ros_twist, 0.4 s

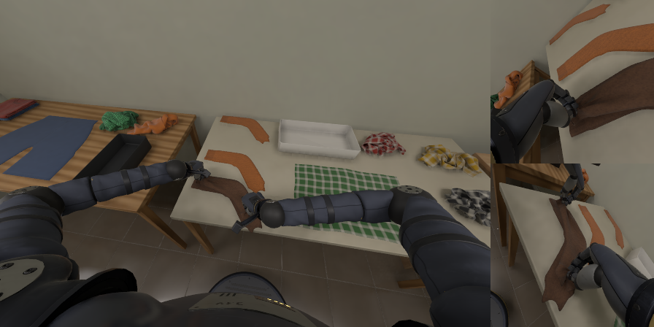R 395 34 849, 0 1 -100, 82 57 1, 0, tips 14 46 122, 17 60 125, 3 59 125, -12 54 122, -27 56 109. L 536 281 836, 0 0 -100, -100 0 0, 0, tips 14 -45 122, 20 -57 126, 4 -55 124, -12 -50 122, -28 -52 109. Base. Head 8 50. Camera 126 11 1474, 64 9 -77, 14 -99 0

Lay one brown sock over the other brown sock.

right_twist: {linear: {x: -0.040, y: -0.028, z: -0.005}, angular: {x: 0.00, y: 0.00, z: 0.00}}
right_gripper: {position: 0.000}
right_thumb: {thumb_x: 0.000, thumb_y: 0.000, thumb_z: 0.000}
right_index: {index_x: 0.000, index_y: 0.000, index_z: 0.000}
right_middle: {middle_x: 0.000, middle_y: 0.000, middle_z: 0.000}
right_ring: {ring_x: 0.000, ring_y: 0.000, ring_z: 0.000}
right_little: {little_x: 0.000, little_y: 0.000, little_z: 0.000}
left_twist: {linear: {x: -0.003, y: -0.001, z: 0.001}, angular: {x: 0.00, y: 0.00, z: 0.01}}
left_gripper: {position: 0.000}
left_thumb: {thumb_x: 0.000, thumb_y: 0.000, thumb_z: 0.000}
left_index: {index_x: 0.000, index_y: 0.000, index_z: 0.000}
left_middle: {middle_x: 0.000, middle_y: 0.000, middle_z: 0.000}
left_ring: {ring_x: 0.000, ring_y: 0.000, ring_z: 0.000}
left_little: {little_x: 0.000, little_y: 0.000, little_z: 0.000}
cmd_vel: {linear: {x: 0.000, y: 0.000}, angular: {z: 0.000}}
head: {pan: 0.00, tilt: 0.00}
